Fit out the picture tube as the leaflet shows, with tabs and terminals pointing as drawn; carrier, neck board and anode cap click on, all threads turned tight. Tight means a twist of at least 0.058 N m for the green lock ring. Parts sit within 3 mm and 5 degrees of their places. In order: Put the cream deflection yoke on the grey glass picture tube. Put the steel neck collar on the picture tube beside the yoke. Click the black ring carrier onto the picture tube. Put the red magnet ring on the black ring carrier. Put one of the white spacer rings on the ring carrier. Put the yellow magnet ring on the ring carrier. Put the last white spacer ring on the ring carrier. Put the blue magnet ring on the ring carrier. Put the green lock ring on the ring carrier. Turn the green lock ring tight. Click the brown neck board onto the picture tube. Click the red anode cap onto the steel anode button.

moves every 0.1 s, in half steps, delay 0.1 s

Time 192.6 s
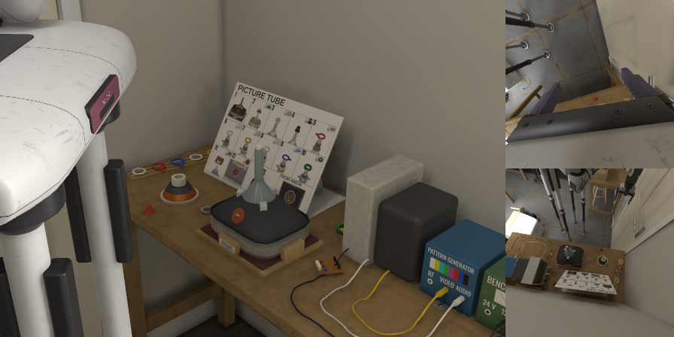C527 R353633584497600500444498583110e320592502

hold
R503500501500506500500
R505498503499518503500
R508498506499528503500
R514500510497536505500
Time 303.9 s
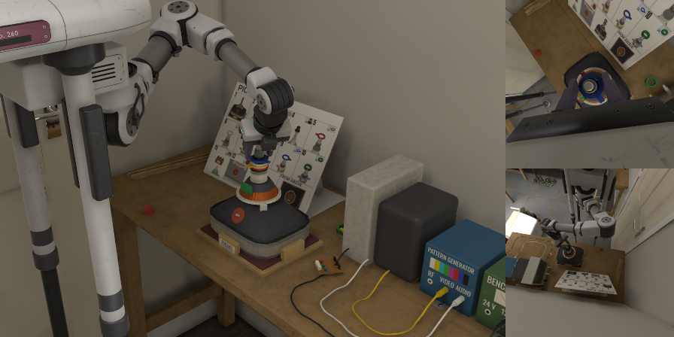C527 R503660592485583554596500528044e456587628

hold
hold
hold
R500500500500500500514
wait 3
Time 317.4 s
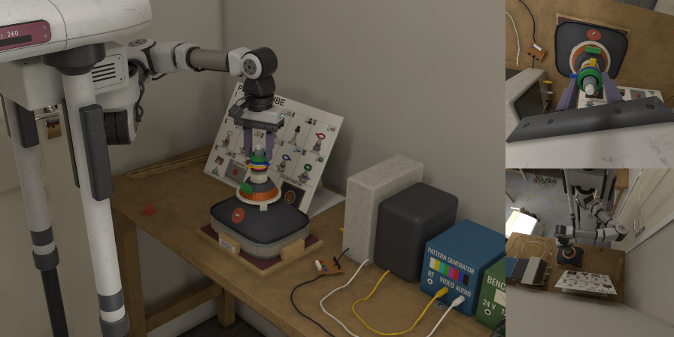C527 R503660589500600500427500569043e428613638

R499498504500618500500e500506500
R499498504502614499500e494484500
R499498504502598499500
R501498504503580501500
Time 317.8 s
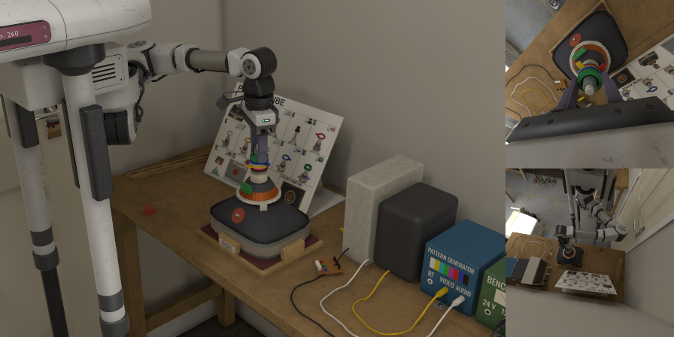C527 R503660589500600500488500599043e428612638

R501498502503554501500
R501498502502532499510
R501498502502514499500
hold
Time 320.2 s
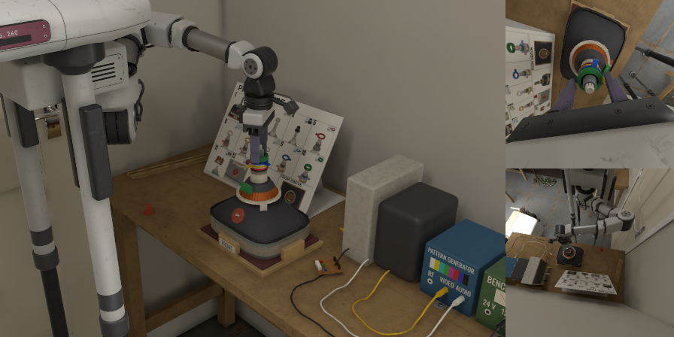C527 R503660589499600500491500400053e426589634

R500500500499380498500e498506501
R500500500500380500500e501506502
R502498499500382500500e501506502
R502498499500382500500e501510504
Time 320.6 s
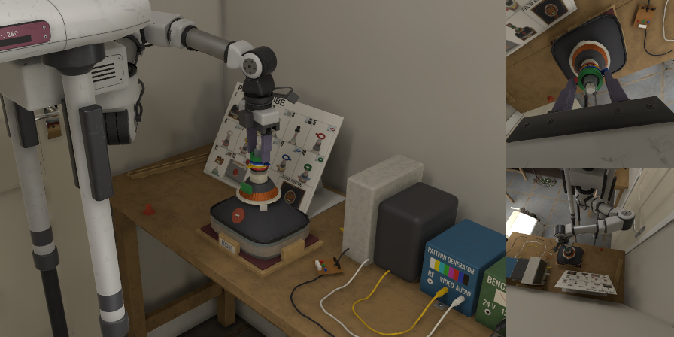C527 R503660589500600500567500426053e425590634

R500500500500380500500
R500500500500388500500e500498500
R500500500500426500500
hold
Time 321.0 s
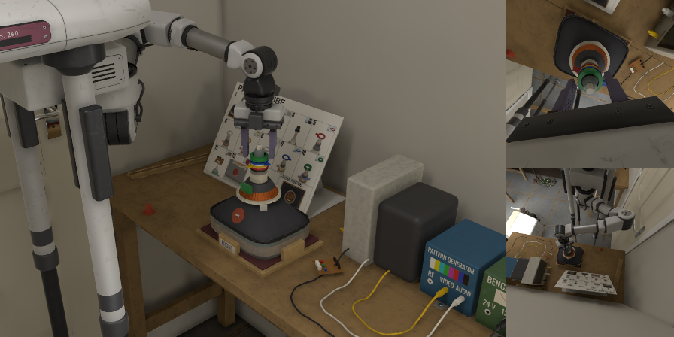C527 R503659589500600500600500495053e425590634

R500500500500494500500
hold
hold
R500502500
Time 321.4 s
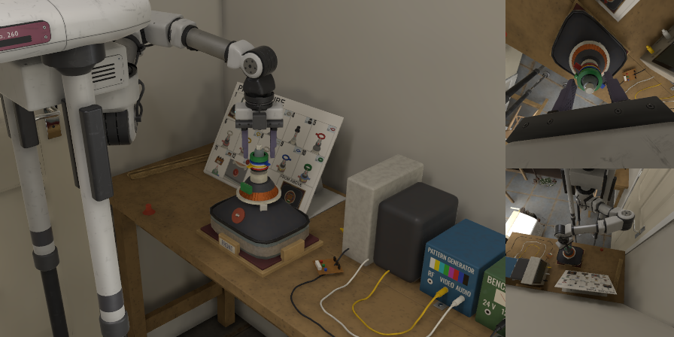C527 R503659589500600500600500501053e425589634

R500502500500500500487
hold
hold
hold
hold
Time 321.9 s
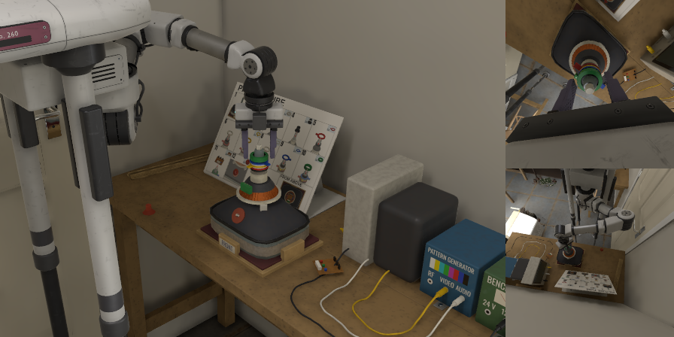C527 R503660589500600500600500501043e425589634

hold
R500500500500504500500
R500500500500524500496
R500500500500548500500
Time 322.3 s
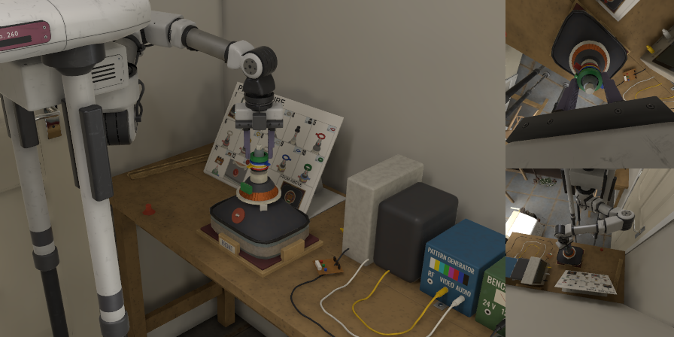C527 R503660589500600500600500496043e426590634

R500500500500578500500
R500500500500600500500e503534510
R498500501500612500500
R499500503500614500500
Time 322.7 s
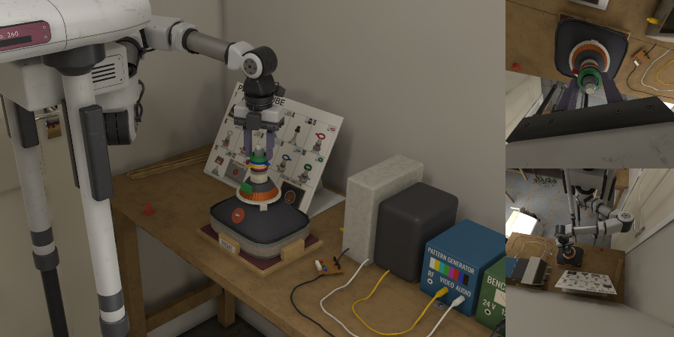C527 R503660589500600500578500437043e426596636

R499500503502616499500
R499500503502616499500e504536507
R499500503501616502500
R499500503501614502500
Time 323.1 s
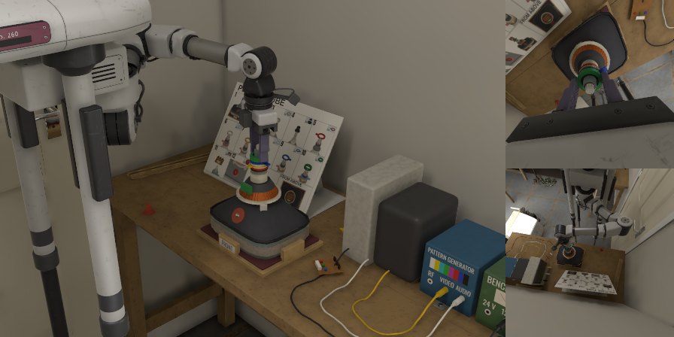C527 R503660589500600500509500400043e427603637

R499500503503614501500
R499500503502616499500
R499500503500616500500
R499500503502616499500e503532503
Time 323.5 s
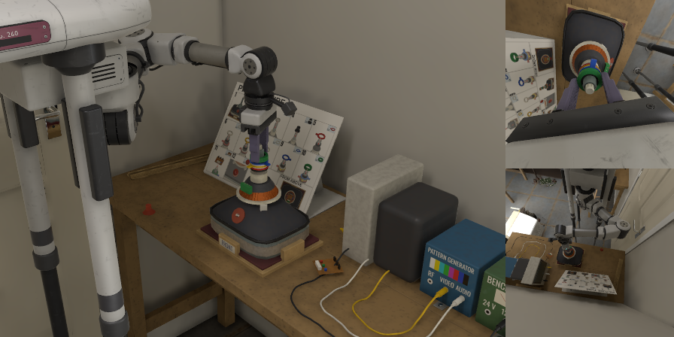C527 R503660589500600500443500418043e427608638

R499500503503616501500
R499500503503616501500
R499500504501616502500
R499500504500616500500
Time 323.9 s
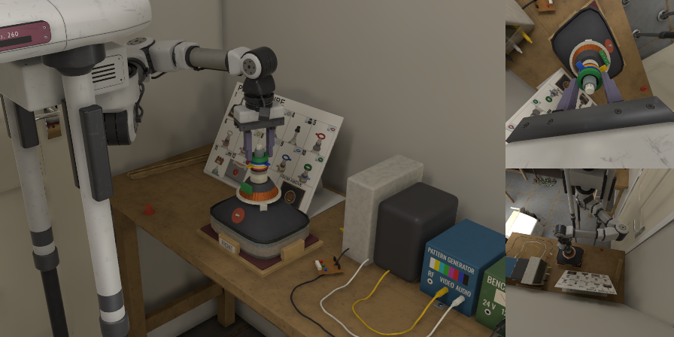C527 R503660589500600500400500494043e428613638

R499500504500616500500e494488500
R499500503502614499500
R499500503502614499500
R499500503503616501500
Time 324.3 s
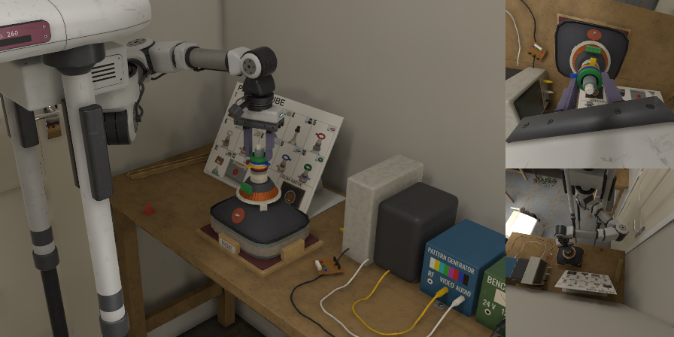C527 R503660589500600499426500567043e428613639

R499500503503616501500e503508501
R501500502503612501500e498482501
R501500502501598502500
R499500503501578502500
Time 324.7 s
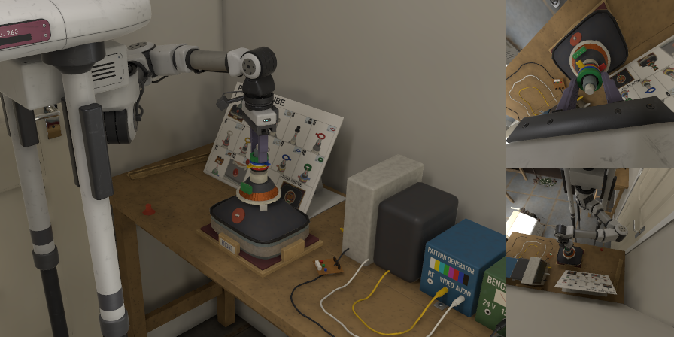C527 R503660589500600500485500599043e428613639

R499500503502552499500
R501500502502532499510
hold
R501500502500504500500
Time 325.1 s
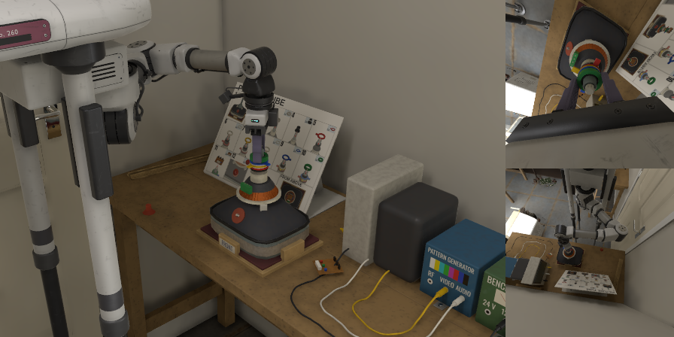C527 R503660589500600500519500598043e429614639

hold
hold
hold
R500500500500492500500
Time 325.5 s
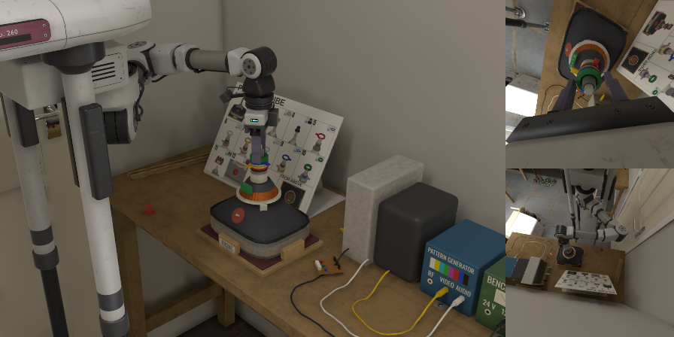C527 R503660589500600500520500598053e428614639

R500500500500454500500
R500500500500412500500
R500500500500386500500
R500500500500380500500e493468498
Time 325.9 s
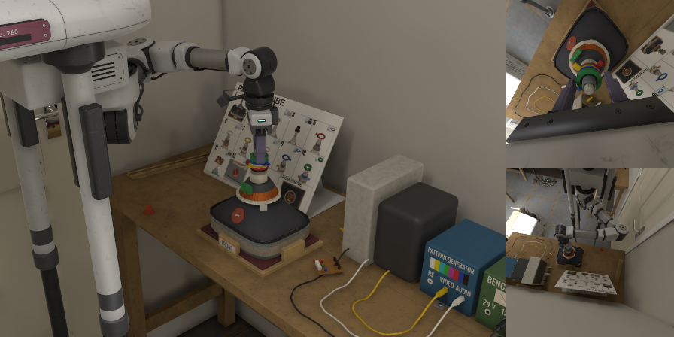C527 R503660589500600500461500592053e428611638

R500500500500380500500
R500500500500380500500
R500498500500380500500
R500500500499380498500
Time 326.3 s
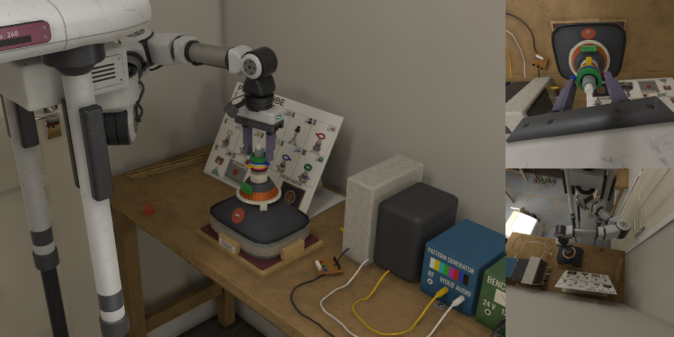C527 R503660589500600500409499542053e427604638

R500500500499380498500
R499500498499380498500
R500500500498380501500
R500500500498380501500
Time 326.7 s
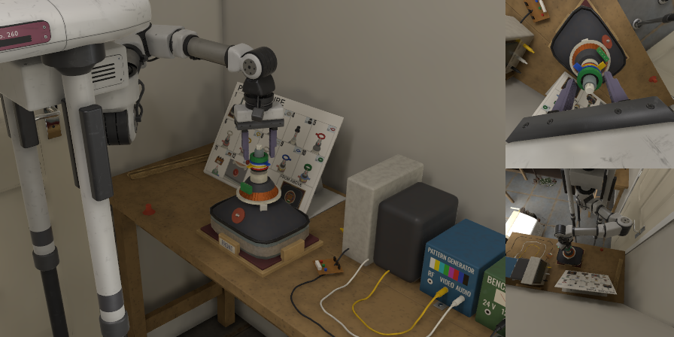C527 R503660589500600500408500462053e426598636

R500500500500380500500
R500500500500380500500
R500500500499380498500
R500500500499380498500e495472491
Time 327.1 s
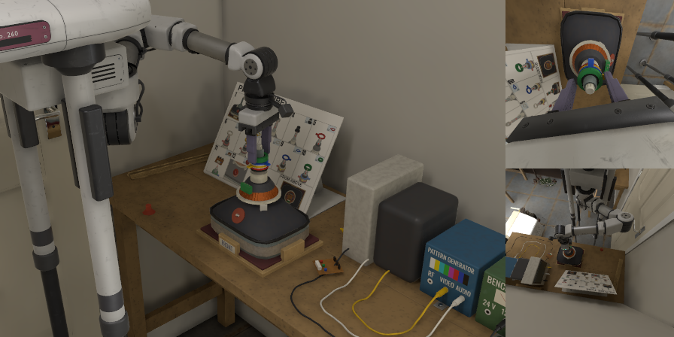C527 R503660589500600500466500406053e426591634

R498500501500380500500e499498498
R500500500500380500500
R500500500500380500500e501504502
R500500500500380500500e501504502
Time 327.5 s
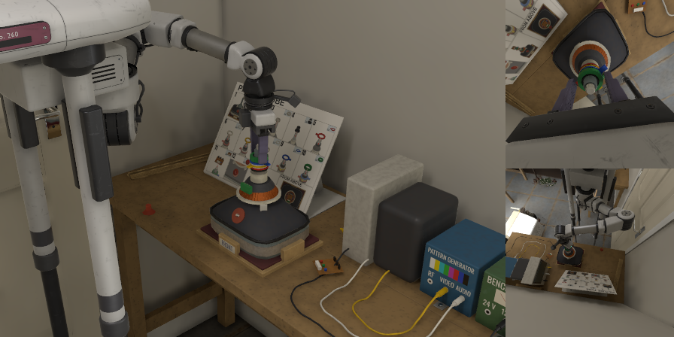C527 R503660589500600500547500412053e425589634

R499500498500380500500
R500500500500380500500e499506503
R500498500500380500500e501504502
R500500500500388500500
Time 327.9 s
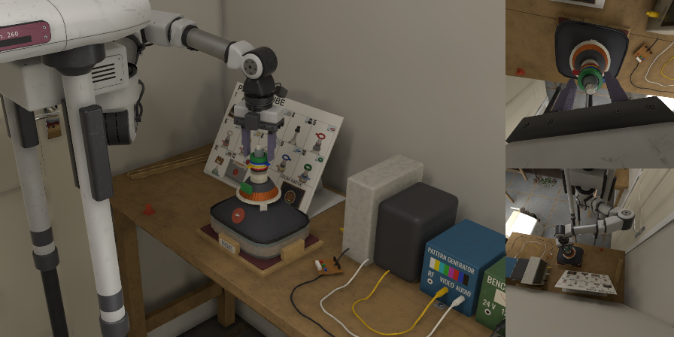C527 R503660589500600500597500475053e425590634

R501500502502426499500
R500500500500468500500
hold
hold
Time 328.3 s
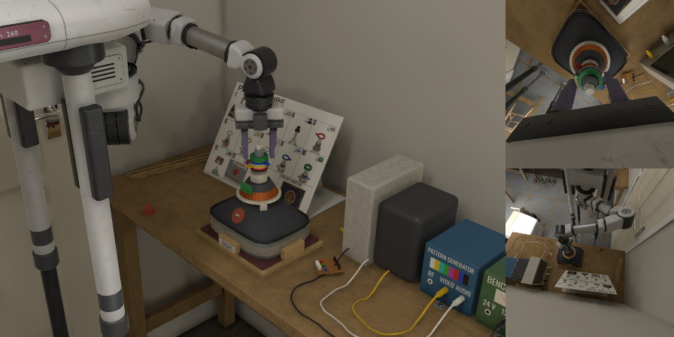C527 R503660589500600500600500508053e425587633

hold
R499500498500500500487
hold
R500500500
hold
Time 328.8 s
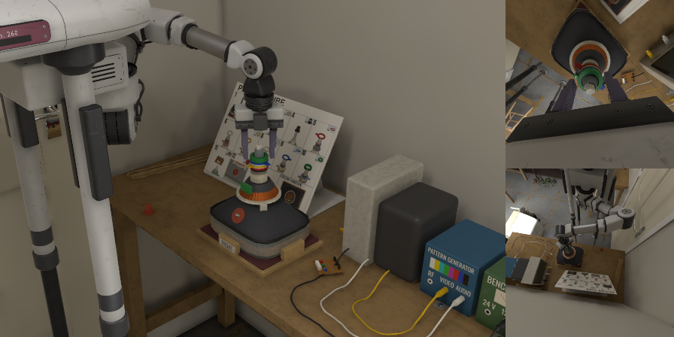C527 R503660589500600500600500508048e425587633

hold
R500500500
R500500500500512500500
R500500500500532500495
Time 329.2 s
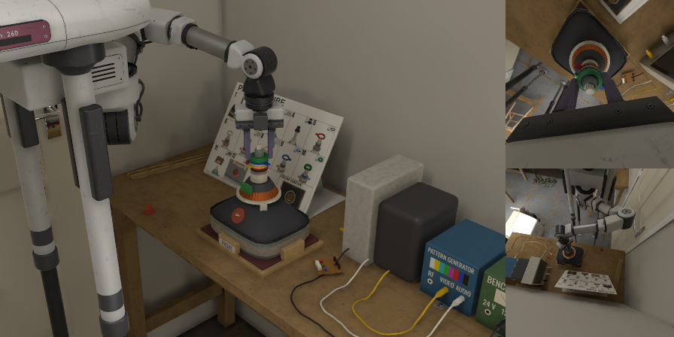C527 R503660589500600500600500508043e425587633

R500500500500560500500
R500500500500588500500e501534510
R500500500500604500500
R500500500500610500500
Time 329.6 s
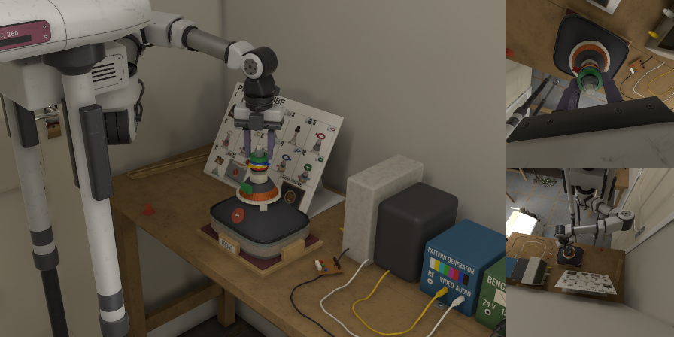C527 R503660589500600500592500462043e426593635

R498500501500612500500
R498500501500612500500
R498500501500612500500
R499500503500612500500
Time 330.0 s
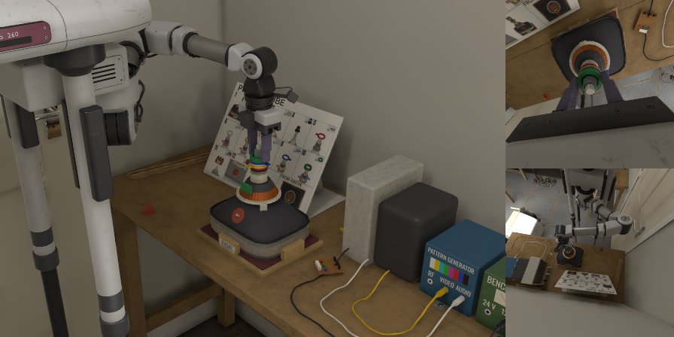C527 R504660589500600500531500405043e426599637

R499500503501612502500e506534506
R499500503501612502500
R499500503501602502500
R499500503500586500500
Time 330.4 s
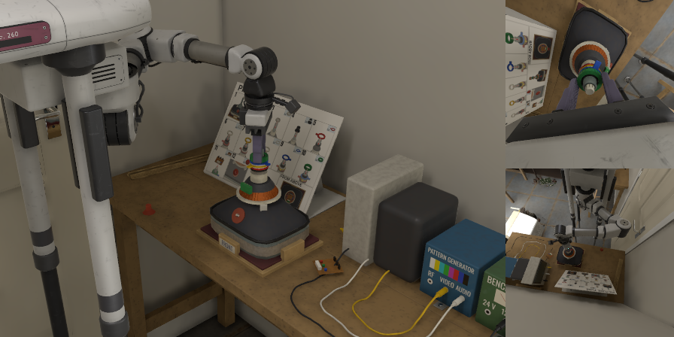C527 R504660589500600500464500407043e427605638

R499500503500562500500
R499500503500540500500
R499500504501520502500
hold
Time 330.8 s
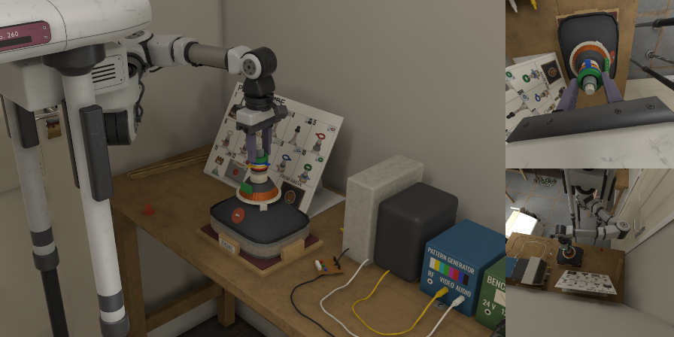C527 R503660589500600500431500428043e427607638

hold
R499500504502506499500
R499500503502514499500
hold
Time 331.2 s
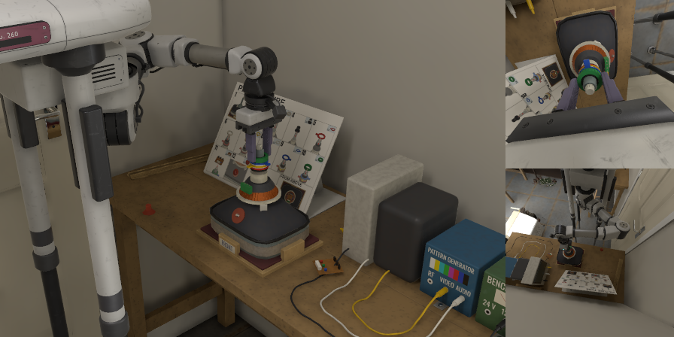C527 R503660589500600499427500431043e427608638

hold
hold
R499500504501508502500
R499500504501514502500
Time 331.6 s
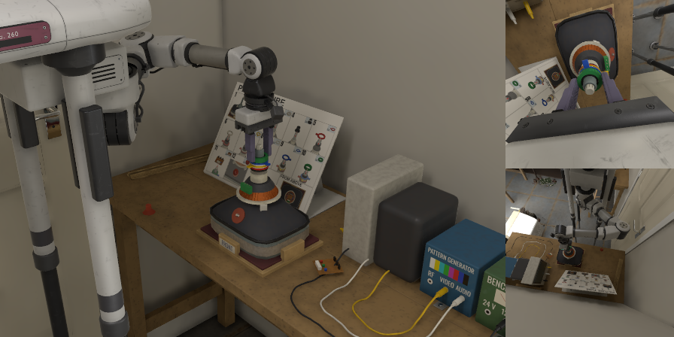C527 R503660589500600499424500435043e427608638

R499500504502510499500
R499500504502504499500
hold
hold
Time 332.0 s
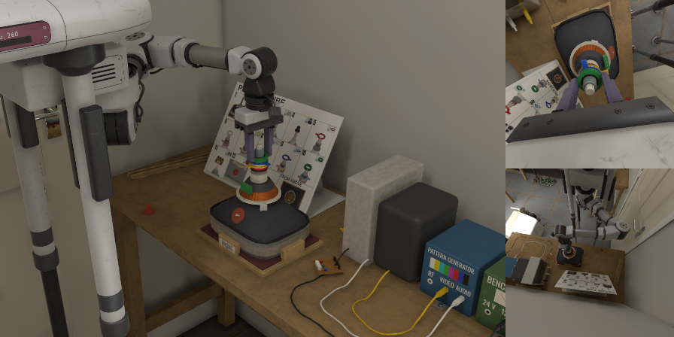C527 R503660589500600499420500440043e427608638

R499500504503506501500
R499500504502512499500
R499500504500510500500
hold
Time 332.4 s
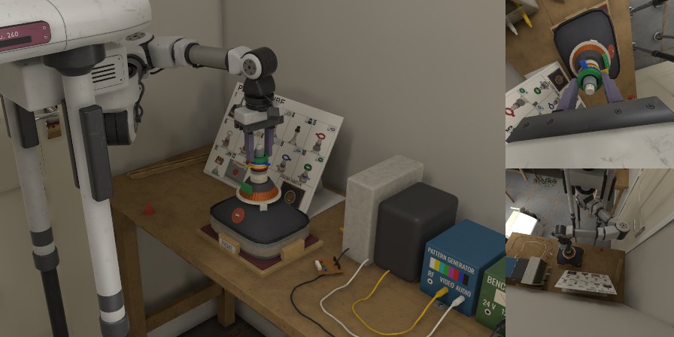C527 R503660589500600499416500445043e427609638

hold
R499500504503516501500
R499500504503530501500
R499500504503526501500
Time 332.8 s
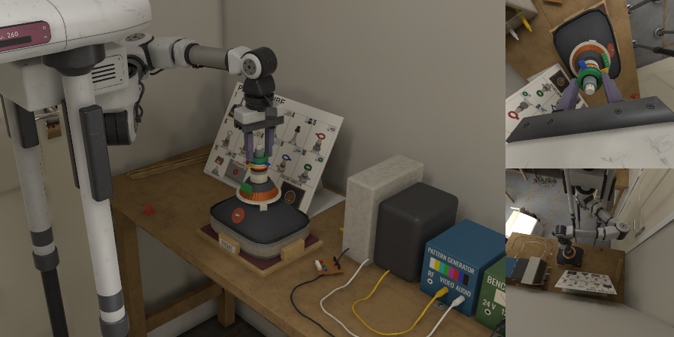C527 R503660589500600500411500454043e428609638

hold
hold
hold
R499500504500516500500
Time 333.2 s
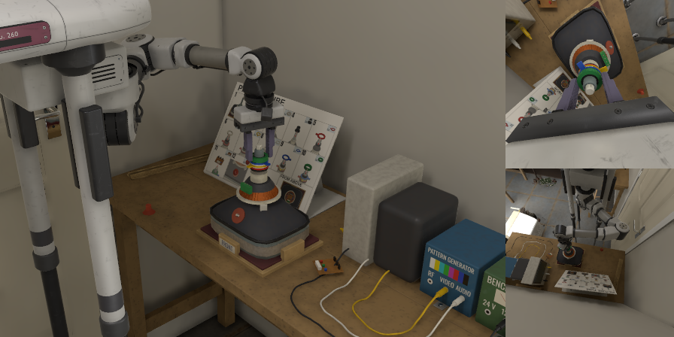C527 R503660589500600500409500459043e428609638

R499500504500530500500
R499500504502526499500
R499500504503510501500
hold
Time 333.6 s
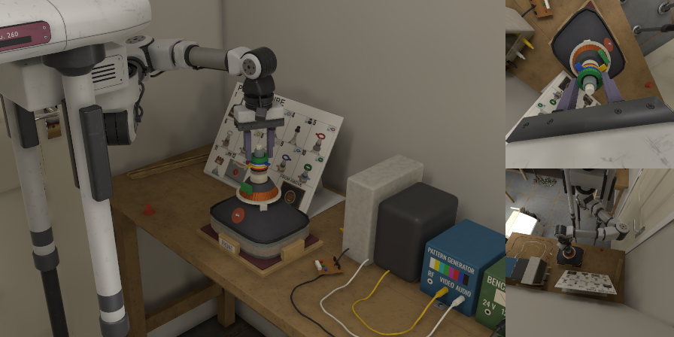C527 R503660589500600500403500474043e428610638

hold
R499500504500516500500
R499500504500530500500
R499500504503526501500
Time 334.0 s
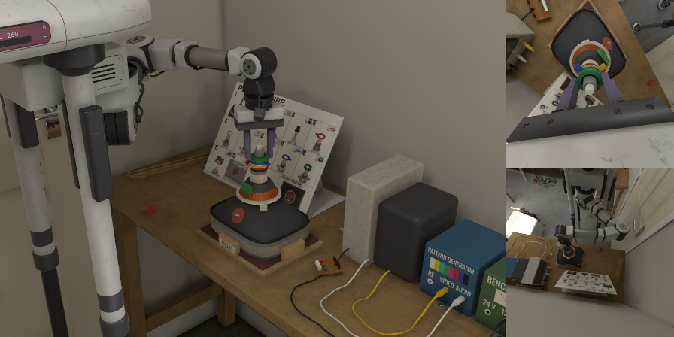C527 R503660589500600499401500487043e428611638

hold
hold
R499500504500516500500
R499500504500530500500e502510499
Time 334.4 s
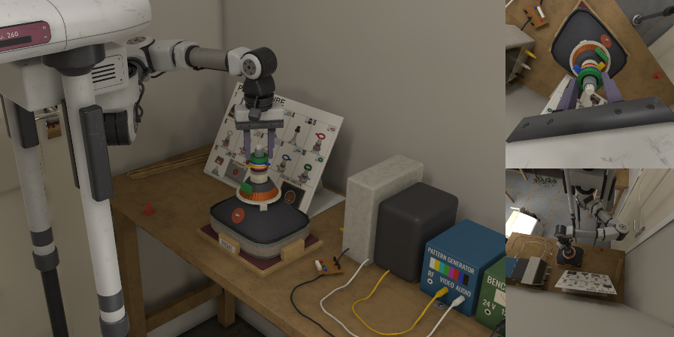C527 R503660589500600499400500496043e428611638

R499500504501526502500
hold
hold
hold
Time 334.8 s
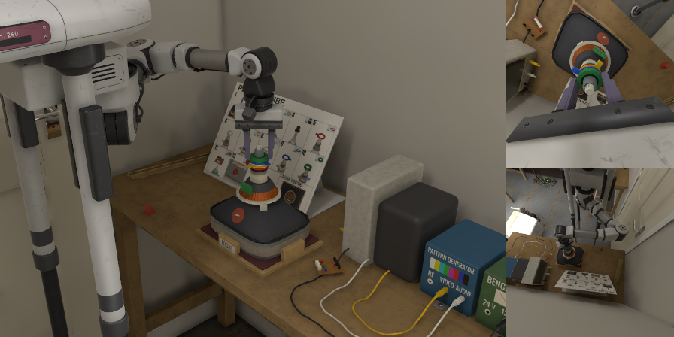C527 R503660589500600499400500505043e428613638

R499500504502516499500
R499500504502530499500
R499500504503526501500
hold
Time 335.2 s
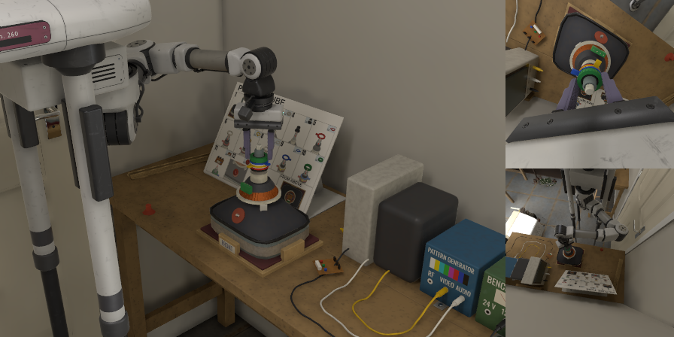C527 R503660589500600499402500519043e428613639

hold
hold
R499500504502516499500
R499500504502532499500
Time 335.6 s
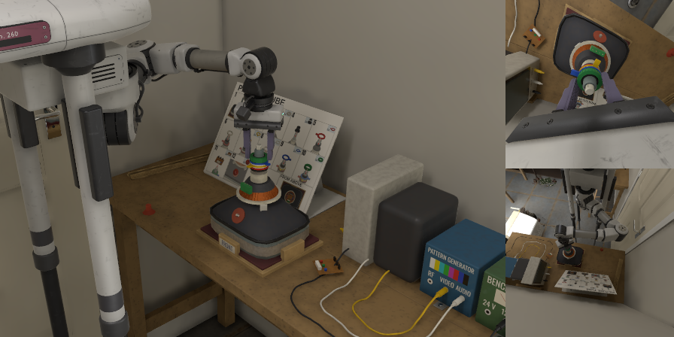C527 R503660589500600500403500524043e428613639

R499500504501526502500
R499500504501510502500
hold
hold
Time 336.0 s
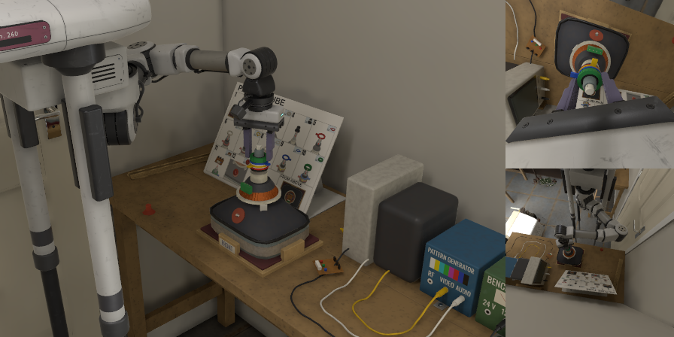C527 R503660589500600499407500536043e428614639

R499500504502516499500
R499500504502530499500
R499500504503526501500
hold
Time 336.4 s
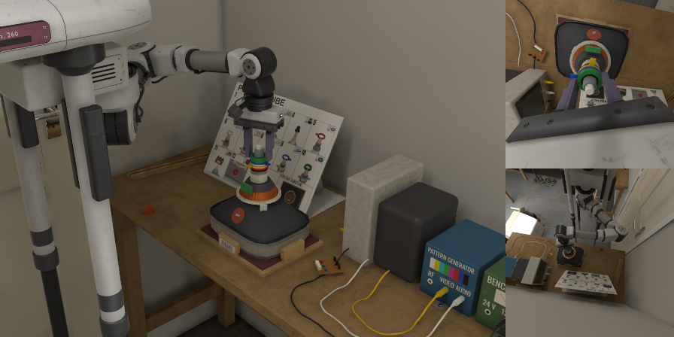C527 R503660589500600499413500549043e428615639

hold
hold
R499500504503516501500e497474499
R499500504502530499500e495470497
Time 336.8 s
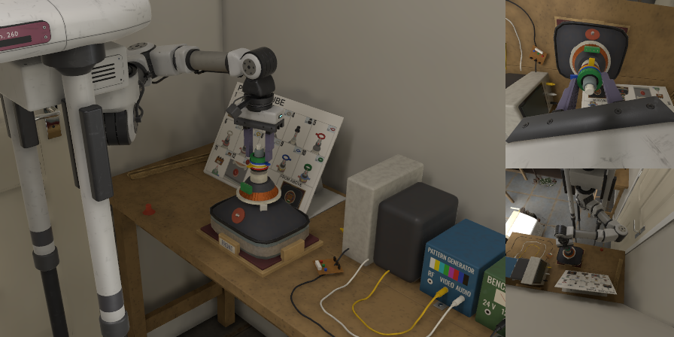C527 R503660589500600499417500556043e428614639

R499500504502526499500
hold
hold
hold
